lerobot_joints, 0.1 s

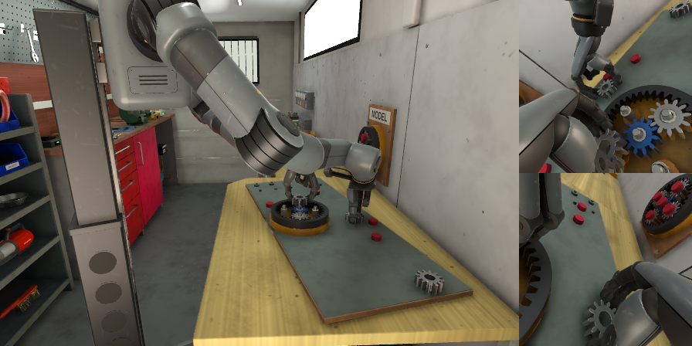R joints 21 40 -41 86 56 -44 -18, 575 -183 887, -1 0 -100, 69 72 -1, 57, tips 17 9 124, 27 84 125, 6 81 125, -13 40 66. L joints 37 26 -82 101 5 -63 70, 444 -86 929, 0 0 -100, -89 45 0, 40, tips 17 -18 124, 26 -74 125, 6 -75 124, -14 -43 56. Torso joints 842. Base. Camera -20 -846 1278, 38 88 -29, 92 -40 -2
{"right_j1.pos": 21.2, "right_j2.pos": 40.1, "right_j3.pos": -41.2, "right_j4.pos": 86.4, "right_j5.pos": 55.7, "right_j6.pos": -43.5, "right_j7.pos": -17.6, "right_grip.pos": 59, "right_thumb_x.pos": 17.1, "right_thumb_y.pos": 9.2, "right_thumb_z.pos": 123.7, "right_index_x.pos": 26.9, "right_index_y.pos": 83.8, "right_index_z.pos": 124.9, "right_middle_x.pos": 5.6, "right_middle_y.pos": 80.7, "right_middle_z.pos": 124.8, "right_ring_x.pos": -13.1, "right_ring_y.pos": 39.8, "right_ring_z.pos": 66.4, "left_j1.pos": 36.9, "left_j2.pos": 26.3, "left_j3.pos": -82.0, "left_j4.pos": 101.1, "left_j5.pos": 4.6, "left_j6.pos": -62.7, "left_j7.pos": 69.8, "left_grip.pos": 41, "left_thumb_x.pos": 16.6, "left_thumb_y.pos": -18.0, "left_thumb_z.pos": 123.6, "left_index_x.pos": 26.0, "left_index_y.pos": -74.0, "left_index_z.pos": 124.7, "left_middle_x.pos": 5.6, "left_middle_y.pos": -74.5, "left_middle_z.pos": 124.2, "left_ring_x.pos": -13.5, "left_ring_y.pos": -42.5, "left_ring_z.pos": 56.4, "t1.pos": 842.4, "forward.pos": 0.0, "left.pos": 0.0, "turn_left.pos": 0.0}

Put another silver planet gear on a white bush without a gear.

{"right_j1.pos": 21.2, "right_j2.pos": 40.0, "right_j3.pos": -41.2, "right_j4.pos": 86.3, "right_j5.pos": 55.7, "right_j6.pos": -43.3, "right_j7.pos": -17.7, "right_grip.pos": 51, "right_thumb_x.pos": 17.1, "right_thumb_y.pos": 13.2, "right_thumb_z.pos": 123.7, "right_index_x.pos": 26.9, "right_index_y.pos": 78.8, "right_index_z.pos": 124.9, "right_middle_x.pos": 5.6, "right_middle_y.pos": 75.7, "right_middle_z.pos": 124.8, "right_ring_x.pos": -13.3, "right_ring_y.pos": 39.9, "right_ring_z.pos": 65.9, "left_j1.pos": 36.6, "left_j2.pos": 26.0, "left_j3.pos": -82.1, "left_j4.pos": 100.4, "left_j5.pos": 4.2, "left_j6.pos": -62.1, "left_j7.pos": 69.9, "left_grip.pos": 26, "left_thumb_x.pos": 18.6, "left_thumb_y.pos": -37.2, "left_thumb_z.pos": 119.6, "left_index_x.pos": 25.0, "left_index_y.pos": -64.9, "left_index_z.pos": 123.2, "left_middle_x.pos": 5.6, "left_middle_y.pos": -65.4, "left_middle_z.pos": 121.4, "left_ring_x.pos": -13.4, "left_ring_y.pos": -42.4, "left_ring_z.pos": 56.5, "t1.pos": 842.5, "forward.pos": 0.0, "left.pos": 0.0, "turn_left.pos": 0.0}
